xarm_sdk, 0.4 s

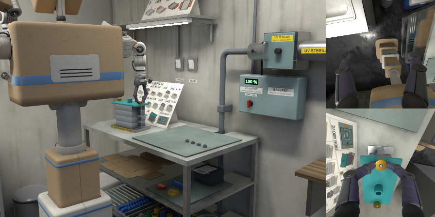R 277 -522 178, 0 0 -100, -26 97 0, 21, tips 0 -18 145, 0 19 146. L 430 124 398, 1 0 -100, -1 -100 0, 126, tips 0 75 146, 0 -74 147. Base. Camera -1263 429 458, 80 -58 -18, -59 -81 -1
right.set_servo_cartesian([277.5, -521.8, 177.7, 180.0, -0.2, -165.0])
right.set_gripper_position(140)
right.move_thumb(0.0, -18.3, 144.7)
right.move_index(0.0, 19.1, 145.8)
left.set_servo_cartesian([430.4, 123.8, 398.0, 179.8, -0.3, -0.6])
left.set_gripper_position(850)
left.move_thumb(0.0, 74.5, 146.0)
left.move_index(0.0, -74.1, 146.5)
base.move(0.0, 0.0, 0.0)

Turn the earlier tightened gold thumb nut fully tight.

right.set_servo_cartesian([278.8, -521.6, 179.2, 180.1, 0.2, -185.8])
right.set_gripper_position(41)
right.move_thumb(0.0, 10.2, 129.6)
right.move_index(0.0, -23.7, 119.9)
left.set_servo_cartesian([430.6, 124.0, 397.7, 179.8, -0.2, -0.6])
base.move(-0.1, 0.0, 0.0)
